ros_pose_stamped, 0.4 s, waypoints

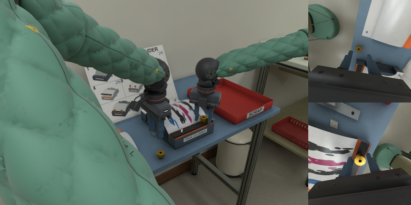R 664 -268 77, -1 0 -100, -88 -48 1, 41. L 661 -28 128, -1 0 -100, 100 -8 -1, 41. Base. Camera 150 355 597, 70 -52 -49, -60 -80 -2
right_pose: {position: {x: 0.6640, y: -0.2681, z: 0.0768}, orientation: {x: 0.860, y: -0.510, z: -0.006, w: 0.001}}
right_gripper: {position: 0.0414}
left_pose: {position: {x: 0.6607, y: -0.0276, z: 0.1279}, orientation: {x: -0.736, y: -0.677, z: 0.002, w: 0.002}}
left_gripper: {position: 0.0414}
base: {forward: 0.0000, left: 0.0000, turn_left: 0.000}

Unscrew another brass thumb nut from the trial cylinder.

right_pose: {position: {x: 0.6638, y: -0.2683, z: 0.0772}, orientation: {x: 0.604, y: -0.797, z: -0.004, w: 0.003}}
right_gripper: {position: 0.0154}
left_pose: {position: {x: 0.6606, y: -0.0278, z: 0.1279}, orientation: {x: -0.736, y: -0.677, z: 0.001, w: 0.002}}
base: {forward: -0.0002, left: 0.0000, turn_left: 0.000}
